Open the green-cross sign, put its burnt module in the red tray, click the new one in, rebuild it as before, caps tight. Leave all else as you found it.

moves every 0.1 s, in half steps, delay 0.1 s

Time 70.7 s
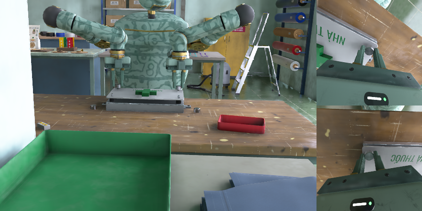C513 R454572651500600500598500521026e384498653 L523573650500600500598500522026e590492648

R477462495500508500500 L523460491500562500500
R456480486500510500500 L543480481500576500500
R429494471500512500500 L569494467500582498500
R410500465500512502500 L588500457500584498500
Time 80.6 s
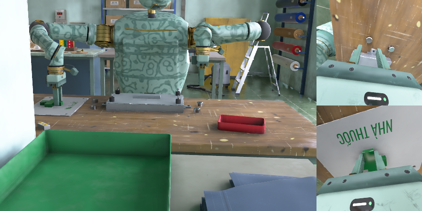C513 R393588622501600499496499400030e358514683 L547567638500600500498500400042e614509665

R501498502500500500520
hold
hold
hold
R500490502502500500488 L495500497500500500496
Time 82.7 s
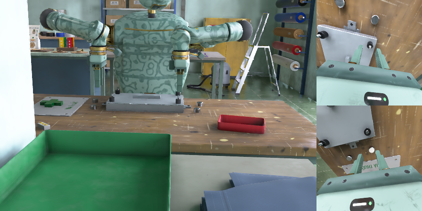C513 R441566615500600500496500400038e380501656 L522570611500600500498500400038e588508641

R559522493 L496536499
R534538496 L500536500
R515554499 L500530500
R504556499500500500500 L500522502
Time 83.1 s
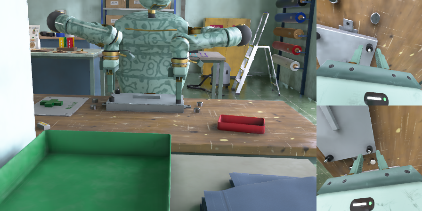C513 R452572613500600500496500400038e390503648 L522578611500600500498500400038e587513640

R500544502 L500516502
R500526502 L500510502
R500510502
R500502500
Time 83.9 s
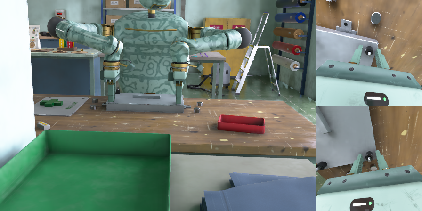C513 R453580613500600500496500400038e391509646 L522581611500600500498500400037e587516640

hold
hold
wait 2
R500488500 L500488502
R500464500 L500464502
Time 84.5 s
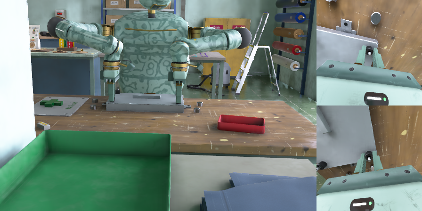C513 R453580613500600500496500400020e391509646 L522581611500600500498500400020e587515640

R500444500 L500444500
R500438500 L500438498
R498448489 L500448490
R498464473 L498464475
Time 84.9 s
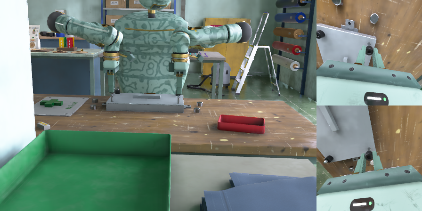C513 R453569612500600500496500400020e390504648 L522570610500600500498500400020e587510641

R496484454 L496484454
R495498431 L496498429
R495514423 L497514423
R497530436 L497532436
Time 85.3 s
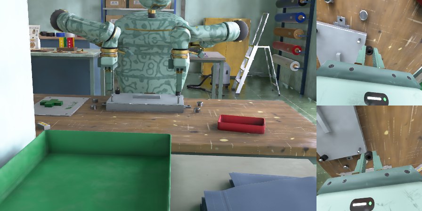C513 R452566601500600501496501400020e394502646 L521567599500600501498501400020e583508639

R498548456 L498548456
R499562477 L499560477
R498568491 L500566490
R500568498 L500568498
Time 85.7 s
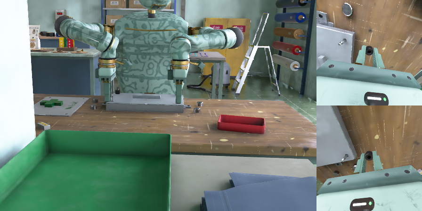C513 R451577593500600501496501400020e400508642 L521578591500600500498500400020e578515636

R500558500498500500500 L500560500
R501542502 L500544502
R500524502 L500524502
R500510502 L500508502
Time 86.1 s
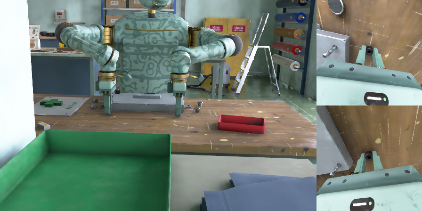C513 R451588593500600500496500400020e400515641 L521589590500600500498500400020e577523635

hold
hold
R500500502500500500518 L500500502500500500517
hold
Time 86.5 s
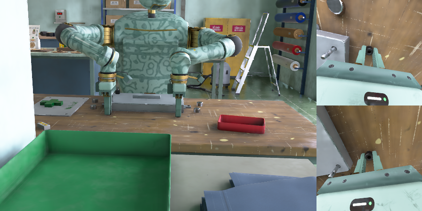C513 R451589593500600500496500400020e400515641 L521590591500600500498500400025e577524635

hold
hold
hold
hold
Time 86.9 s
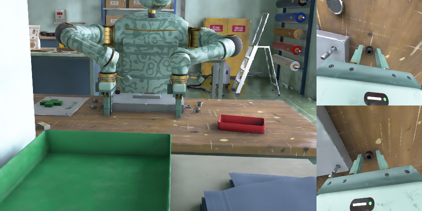C513 R451589593500600500496500400038e400516641 L521590591500600500498500400037e577524635

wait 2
R500488502 L500488500
R500464500 L500464500
R500442500 L500442502
R501430502 L500430502
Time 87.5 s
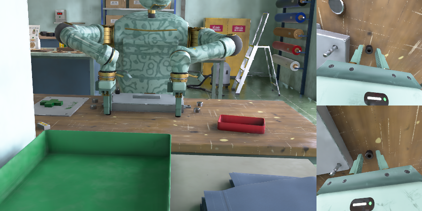C513 R451586593500600500496500400038e400514641 L521587590500600500498500400037e577522635

R500428508 L500430508
R500430518 L502432519
R500440535 L502440537
R503458558 L503456558
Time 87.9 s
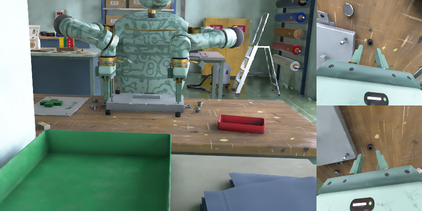C513 R451572594500600500496500400038e398506643 L521573592500600500498500400037e579514636

R504476579 L502476579
R504488597 L504490595e540476524
R506496608 L504498608e541476526
R505500612 L505500612
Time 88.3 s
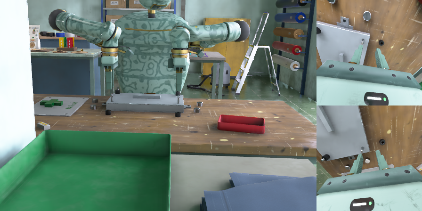C513 R452566609500600499496499400038e391501648 L521567607500600499498499400037e586508640

R505500612 L505500612
R505500612 L505500612
R505500610 L503502610
R505500602 L503502603
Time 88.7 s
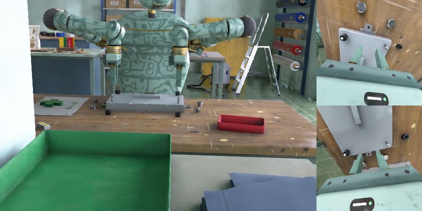C513 R453566632500600498496498400038e384501653 L522567630500600499498499400037e593504645

R505508585 L502510587
R502522562504500499500 L502522562
R502540537 L500540537
R502556519 L500554516
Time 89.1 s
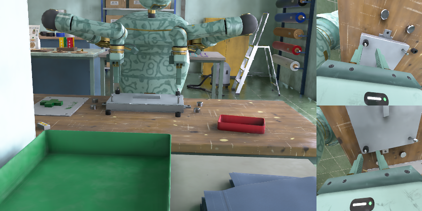C513 R454568649500600499496499400038e382502654 L523569648500600499498499400037e594502646

R501556506 L501556506
R501542502e508516492 L500544502
R500526502e507508496 L500526502
L500510502
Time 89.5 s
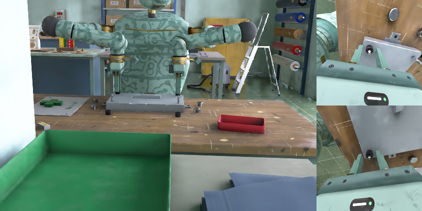C513 R454579651500600500496500400038e383508651 L523580650501600500498500400037e593510644

R500502502
hold
hold
R500498500500500500462 L500498500500500502463
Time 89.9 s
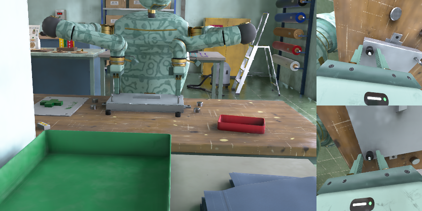C513 R454580652500600500496500400038e383508651 L523581650501600500498500400037e593511644

hold
hold
R501496502 L500494500
R502474500 L500474500
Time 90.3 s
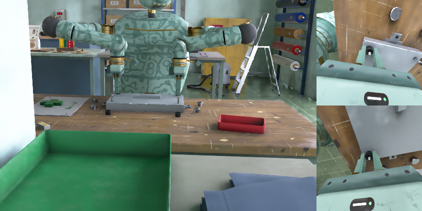C513 R454580651500600500496500400020e383508651 L523581650500600500498500400020e594511644

R500450500 L500450500
R498438500 L502438500
R495442497 L505442497
R483458486 L516460483
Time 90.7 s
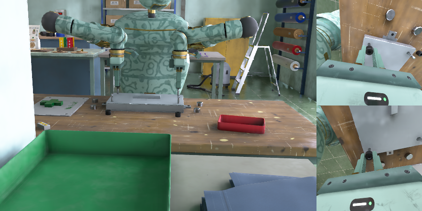C513 R454570651500600500496500400020e383504653 L523571649499600500498499400020e594505646

R468478470 L532478468500500498500
R448492451 L551490448
R431498437 L565496431
R424500431498500501500 L572502422
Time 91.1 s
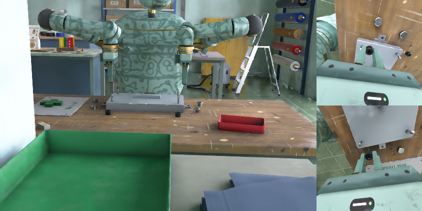C513 R446566644501600501496501400020e377501659 L531567641500600500497500400020e601503651

R425506433 L571508426
R439522445 L560520438
R454538460 L543536455
R472556477 L525556473
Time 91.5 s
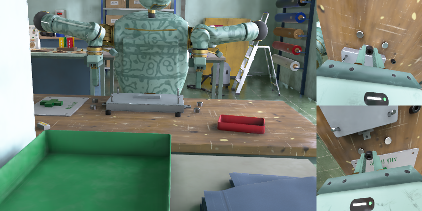C513 R431569631500600500496500400020e369503666 L544570627500600500498500400020e609508658

R486566489 L511568486
R497570497 L505572495
R500566500 L500566498
R500552502 L500552502
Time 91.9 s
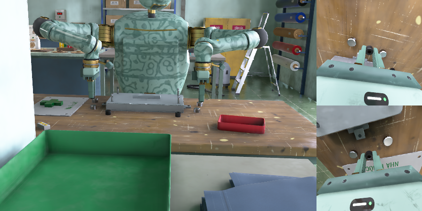C513 R429583629500600500496500400020e369510666 L547584624500600500498500400020e610516658

R500534502 L500534502
R500516502 L500516502
hold
hold
